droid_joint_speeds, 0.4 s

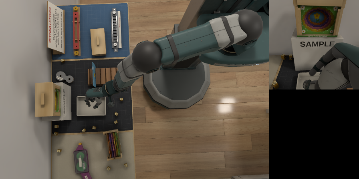R joints 73 78 91 -40 53, 276 -581 156, 57 -23 -79, -38 -92 0, 5, tips 15 32 124, 15 61 125, 6 43 74. Torso joints 935. Base. Camera 350 -376 1398, -12 1 -99, 3 100 1

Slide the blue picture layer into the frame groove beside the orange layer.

[-0.01, 0.00, -0.01, 0.00, 0.00, 0.95, 0.000, 0.000, 0.000, 0.000, 0.000, 0.000, 0.000, 0.000, 0.000, 0.000, -0.282, 0.000, 0.000]
